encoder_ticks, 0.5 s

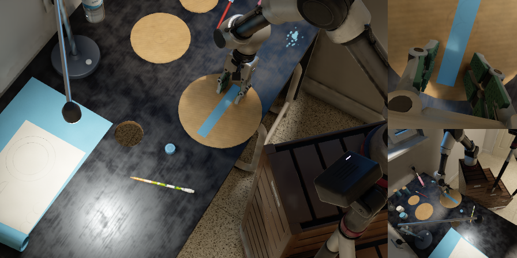R joints -44 41 111 32 32 64, 607 270 29, -19 21 -96, 74 67 0, 50. Camera -275 639 1696, 42 -12 -90, -24 -97 2
1545,2509,3312,2410,2408,2777,50

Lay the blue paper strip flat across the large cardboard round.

1554,2426,3320,2355,2476,2834,50
